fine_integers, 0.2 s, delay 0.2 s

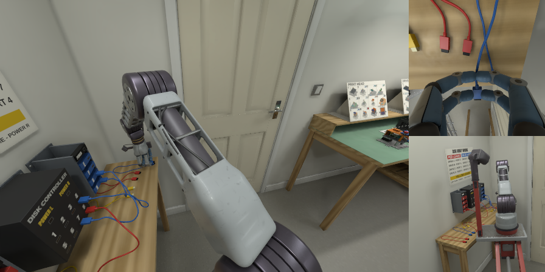R 952 -27 865, -5 -8 -100, 88 -47 0, 0, tips 19 -7 130, 18 6 130, -18 14 130, -18 -14 130. Base. Camera 277 132 1414, 65 -56 -51, -65 -76 0
95250,-2684,86541,26519,15888,-1265,0,1861,-745,13036,1842,582,13021,-1842,1424,12996,-1842,-1352,13001,0,0,0

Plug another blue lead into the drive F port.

95470,-4598,95892,25019,17983,-1283,7,1791,928,11724,1842,-2016,10914,-1842,-1149,11161,-1842,1255,11179,3,3,0
